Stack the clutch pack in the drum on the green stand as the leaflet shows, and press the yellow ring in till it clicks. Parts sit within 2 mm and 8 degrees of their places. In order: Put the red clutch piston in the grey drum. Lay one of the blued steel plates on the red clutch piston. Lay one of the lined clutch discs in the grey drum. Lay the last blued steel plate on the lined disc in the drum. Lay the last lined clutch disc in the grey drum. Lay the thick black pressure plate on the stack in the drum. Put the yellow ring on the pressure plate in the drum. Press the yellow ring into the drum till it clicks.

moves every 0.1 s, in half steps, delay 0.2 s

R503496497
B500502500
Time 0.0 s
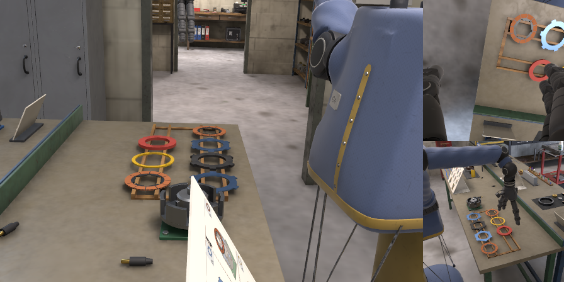C519 R479541658500600500517500401152t500408677i515590678m485590678e589446670

B499508499
B497517497
B496525495
B495533494
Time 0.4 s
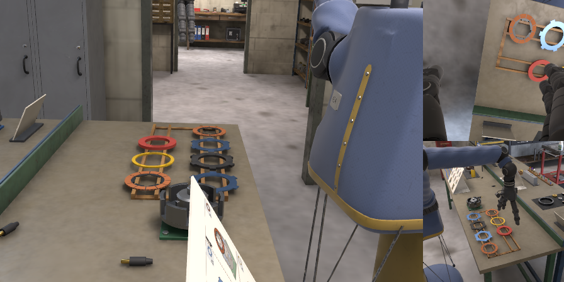C519 R479542657500600500517500401152t500408677i515590678m485590678e590445669

B494541494
B493548493
R501498499 B492554491
B492559490
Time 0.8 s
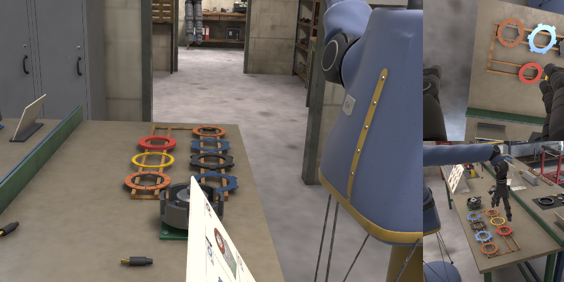C519 R487541644500600500515500401152t500408677i515590678m485590678e597445656

B491564489
B490568488
B490570488
B490572488
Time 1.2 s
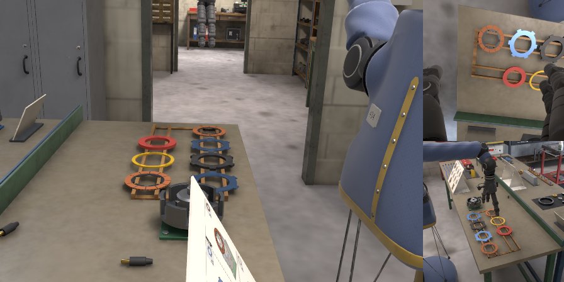C519 R498541624500600500512500401152t500408677i515590678m485590678e608445633

B490573488
B490572488
B490570489
B490568489
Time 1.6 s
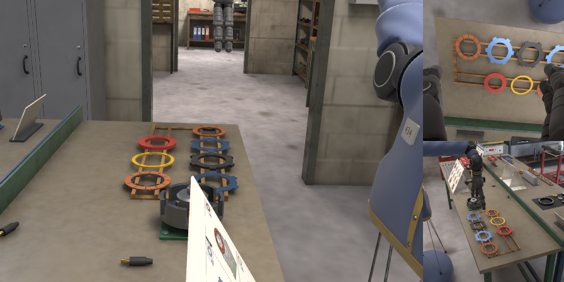C519 R511541598500600500508500400152t500408677i515590678m485590678e620446605

B490565489
B491560490
B492554491
B493548492
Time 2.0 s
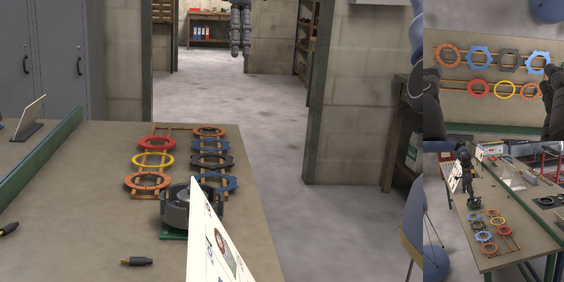C519 R522541575500600500505500400152t500408677i515590678m485590678e632446577

B494542493
B495535494
B496526496
B497518497
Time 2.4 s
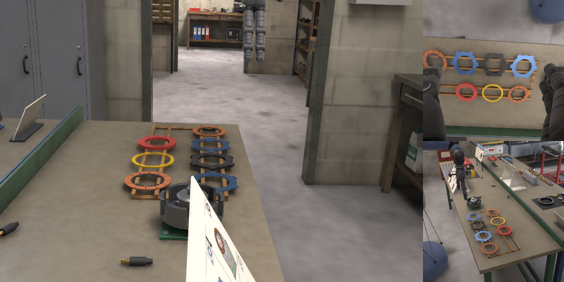C519 R529541558500600500503500400152t500408677i515590678m485590678e639446556

B499509498
hold
hold
hold
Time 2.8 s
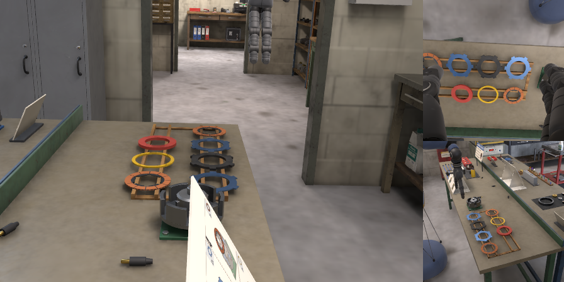C519 R531541553500600500502500400152t500408677i515590678m485590678e642446548

hold
hold
hold
hold
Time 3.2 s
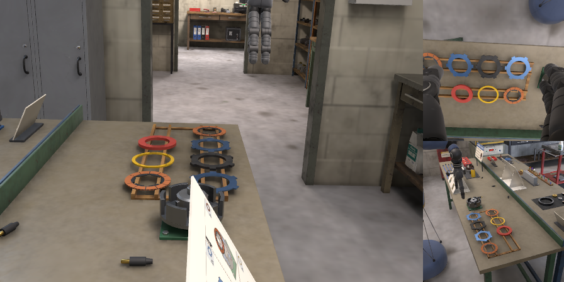C519 R531541553500600500502500400152t500408677i515590678m485590678e643446548

R501498499500498500500t500501500i500499500m500499500
R503498500497486503500t500509500i500491500m500491500
R501498501494472506500t500512500i500488500m500488500
R502498504493466507500t500511499i500489499m500489499
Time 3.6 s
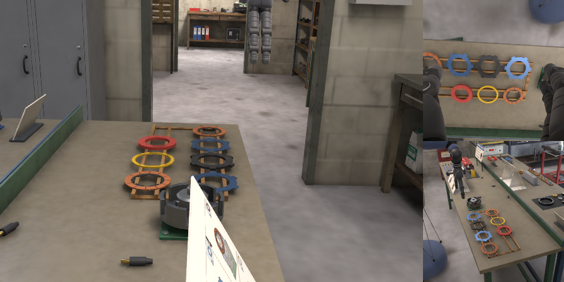C519 R531541553499600499506499400152t500411677i515587679m485587679e643446548

R502498504492464509500t500508499i500496499m500496499
R502498504493464510500t500505500i500496500m500496500
R502500504495464509500t500500502i500496501m500496501
R502500504493466507500t500515503i500483502m500483502
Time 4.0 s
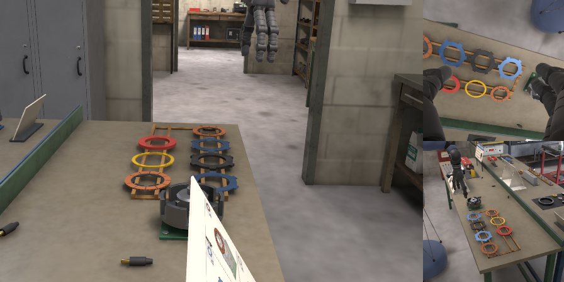C519 R531541554495600493529495404131t500423676i515577678m485577678e646448550

R500500503493466507500t500501500i500499500m500499500
R500500506493464507500t500515501i500488501m500488501
R500498506493464507500t500493498i500507499m500507499
R502498504492466509500t500494498
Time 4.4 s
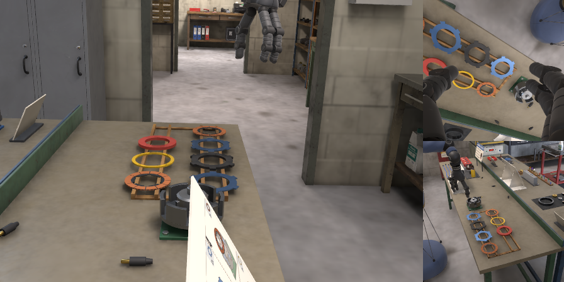C519 R531542555492599487553493415116t500430679i515568679m485568679e649451553

R502500504493466510500
R502500504495466509500
R502498504493466507500
R499498504493464507500
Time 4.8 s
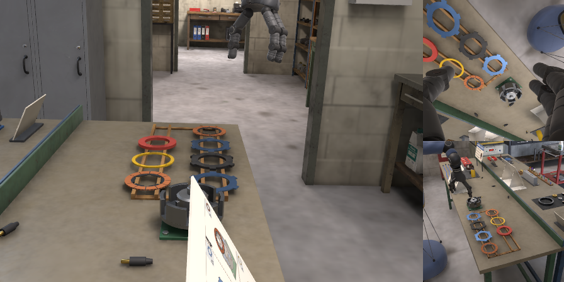C519 R530543557490597479573493432125t500426677i515573679m485573679e650453554

R500500503493464507500
R502500504493466507500
R502500504495466509500
R500498503493464510500
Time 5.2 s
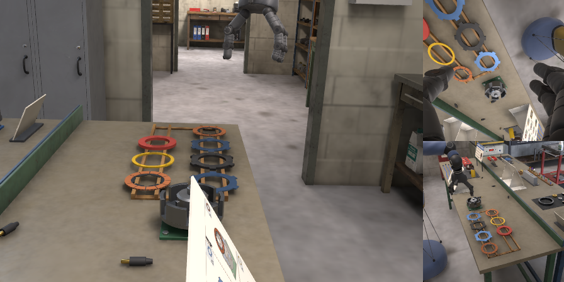C519 R530543558492596472589494454125t500425677i515573679m485573679e648452553

R500498503492464509500
R500500503493466507500
R500498503494468506500
R501496501496480504500
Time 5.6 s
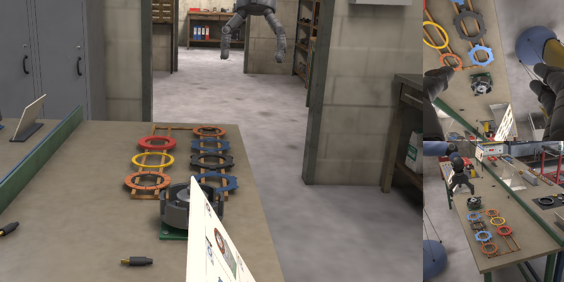C519 R530543559495594465598498479125t500425677i515573679m485573679e645449552

hold
hold
hold
hold
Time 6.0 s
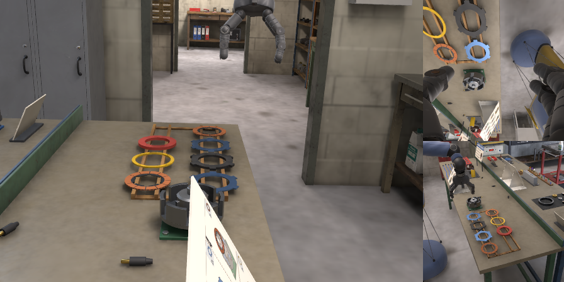C519 R529543559497593462600500491125t500425677i515573679m485573679e641447549

hold
R503496494
hold
R503496494
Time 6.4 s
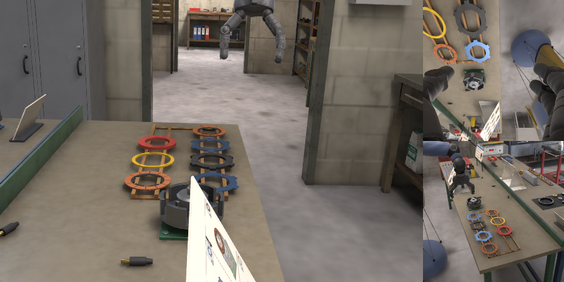C519 R529543559497593462600500491125t500425677i515573679m485573679e641447550

hold
R503496497
hold
R496502502
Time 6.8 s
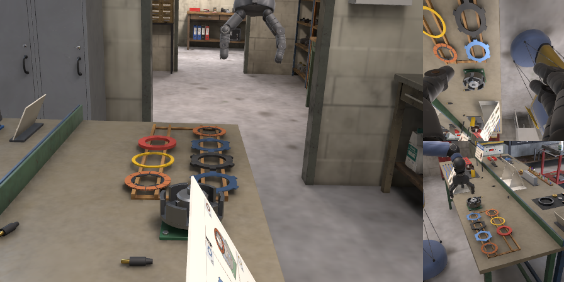C519 R529543559497593462600500491125t500425677i515573679m485573679e641447550

R479514510
R459530519
R440544528504498501500
R429552534510496501500
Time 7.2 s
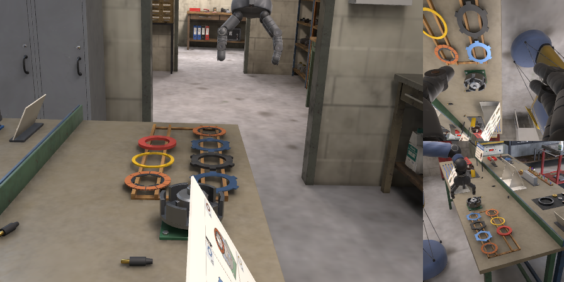C519 R526545561497593462600500491125t500425677i515573678m485573678e639447550

R424552536513496501500
R422552536516496501500
R423554537517496502500
R423554537517496502500
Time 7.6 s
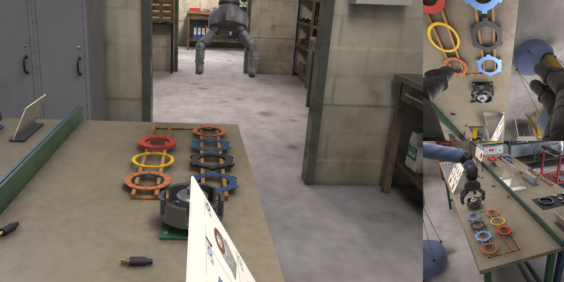C519 R511557568498595468600500494125t500425677i515573678m485573678e622450553

R423554537517496502500
R420554537518496501500
R420554537518496501500
R420554537517496502500
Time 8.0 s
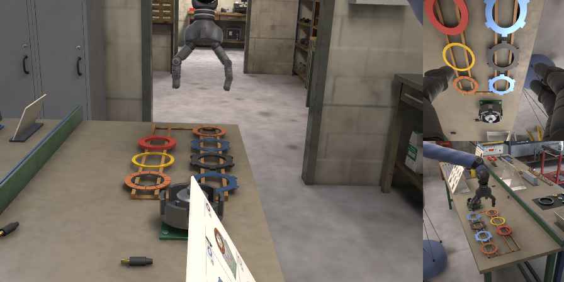C519 R494570577500598478600500497125t500425677i515573678m485573678e602453552

R423554537517496502500
R424556538517496502500
R426560534517496502500
R433566530517496502500
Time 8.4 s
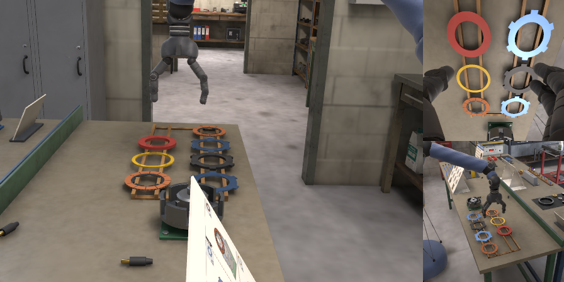C519 R477582585501599489600499500125t500425677i515573678m485573678e581459549

R448568522514496503500
R466566515510496504500
R485556507
R496542502
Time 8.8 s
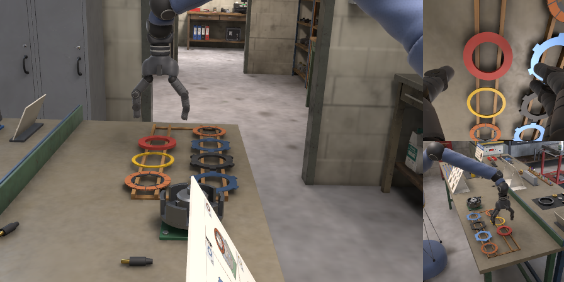C519 R463597592501600499600499503125t500425677i515573678m485573678e563468545

R501518499
R501500496
R501494496
hold
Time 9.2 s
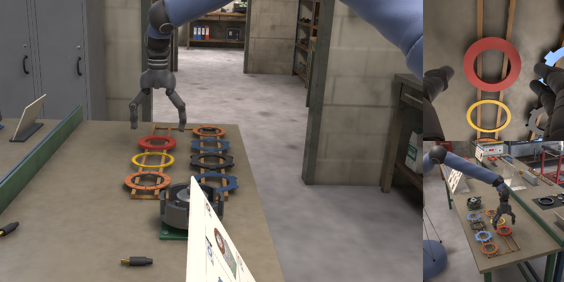C519 R462605593500600500600500504125t500425677i515573678m485573678e560474547

hold
hold
R503494500
hold
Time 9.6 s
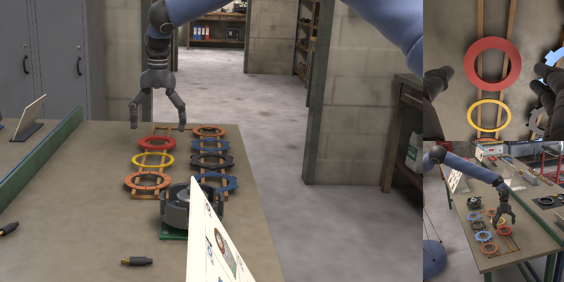C519 R462605593500600500600500504125t500425677i515573678m485573678e561473548

hold
hold
R501516493
R498534490500502500500
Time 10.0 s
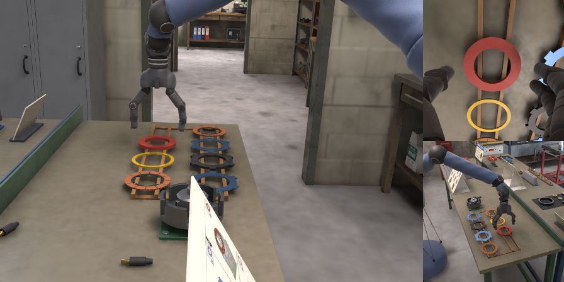C519 R462605593500600500600500504125t500425677i515573678m485573678e561473548

R500546492
R500544494
R503534497500500500500
R504520498t500506500i500497500m500497500
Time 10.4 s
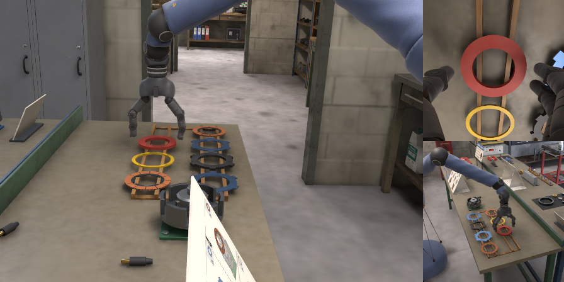C519 R461613592500600500600500503125t500425677i515573678m485573678e559477549

R503508497t500507500i500496500m500496500
R503502497
Rt500498500i500496500m500496500
Ri500496500m500496500
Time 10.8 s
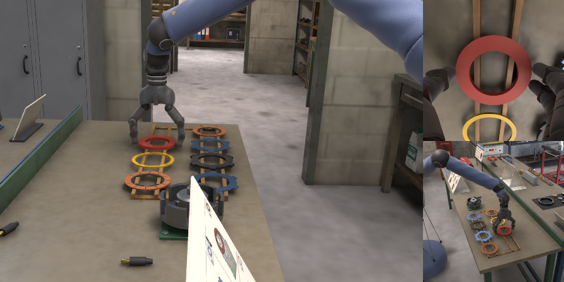C519 R461618592500600500600500503118t500430676i515570678m485570678e558480550

Ri500496500m500496500
Rt500502500i500499500m500499500
Rt500508501i500497501m500497501
Rt500512501i500493501m500493501
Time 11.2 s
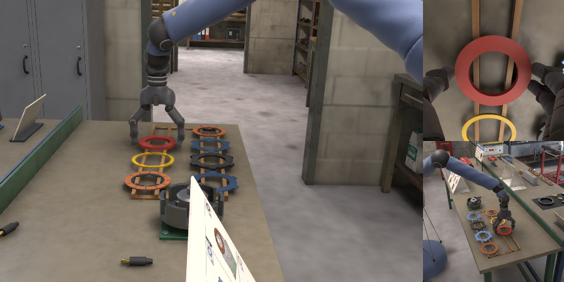C519 R462618592500600500600500503117t500428677i515567678m485567678e558480550

Ri500492501m500492501
Rt500512501i500491501m500490501
Ri500490500m500490500
hold
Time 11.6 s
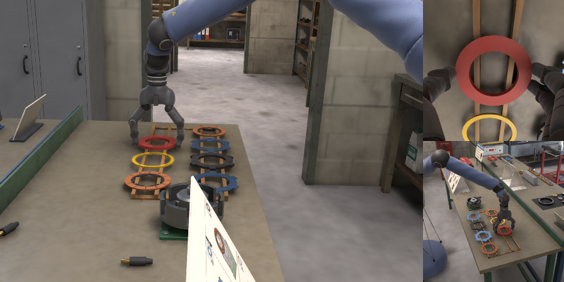C519 R461618592500600500600500503114t500431677i515567679m485567679e558480550

Ri500491500
Rm500492501
hold
hold
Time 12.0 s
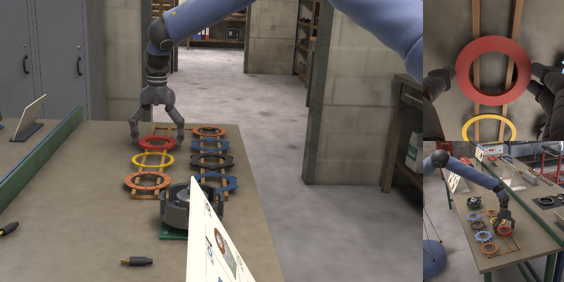C519 R462618592500600500600500503113t500430677i515566678m485566678e558480550

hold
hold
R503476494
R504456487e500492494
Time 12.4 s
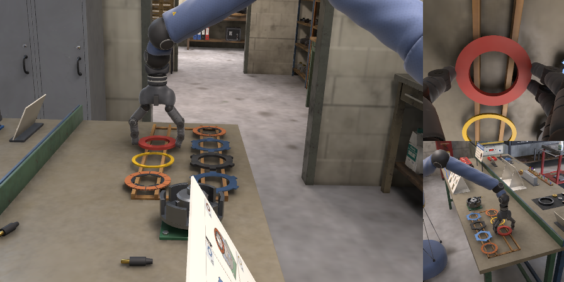C519 R462618592500600500600500503113t500430677i515566678m485566678e558480550

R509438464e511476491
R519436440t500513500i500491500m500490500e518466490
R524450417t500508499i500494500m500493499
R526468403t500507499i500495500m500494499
